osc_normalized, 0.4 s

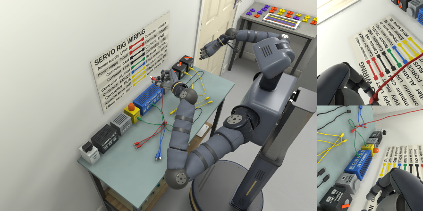R 498 -300 272, 66 -3 -75, 2 100 -2, 9, tips 15 30 124, 15 64 126, 6 43 74, -10 40 66, -21 38 59. L 487 236 456, 96 21 -21, -21 98 0, 2, tips 15 -34 124, 16 -57 125, 7 -45 63, -10 -43 56, -22 -42 51. Base. Camera -1 913 1172, 39 -56 -73, -82 -57 0

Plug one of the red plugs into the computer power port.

[0.000, 0.000, 0.000, 0.000, 0.000, 0.000, 0.81, 0.000, 0.000, 0.000, 0.000, 0.000, 0.000, 0.000, 0.000, 0.000, 0.000, 0.000, 0.000, 0.000, 0.000, 0.000, -0.019, -0.015, 0.562, 0.016, -0.120, -0.147, 1.00, 0.004, -0.014, -0.006, 0.003, 0.011, -0.005, 0.000, 0.000, 0.000, 0.000, 0.000, 0.000, 0.000, 0.000, 0.000, 0.000, 0.000, 0.000]
